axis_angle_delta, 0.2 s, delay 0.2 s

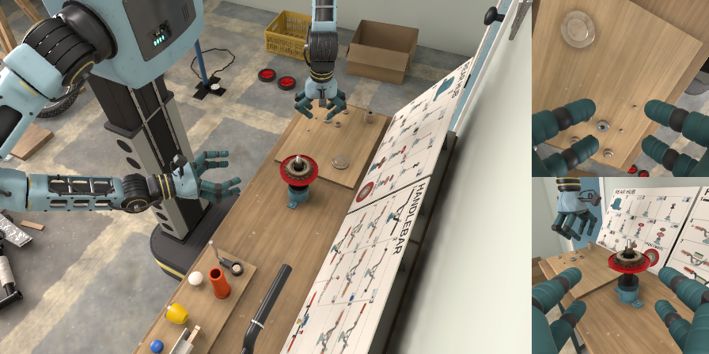R 314 -136 176, 63 76 -17, 77 -64 -1, 70, tips 19 -43 131, 19 43 131, -19 43 131, -19 -43 131. L 412 184 126, 1 -2 -100, -90 -43 0, 37, tips 19 26 111, 19 -27 112, -19 -27 112, -19 27 112. Base. Camera 706 -572 905, -33 51 -80, 88 48 -7

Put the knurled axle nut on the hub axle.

right position: 0.0 0.0 0.0; gripper: 7.0; thumb: 0.0 0.0 0.0; index: 0.0 0.0 0.0; middle: 0.0 0.1 0.0; ring: 0.0 0.0 0.0
left position: -1.7 10.0 -5.6; rotation: 0.05 0.04 1.00 13.2; gripper: 2.9; thumb: 0.0 -0.2 -0.2; index: 0.0 0.4 -0.2; middle: 0.0 0.4 -0.2; ring: 0.0 -0.3 -0.2
base: 0.0 0.0 0.0
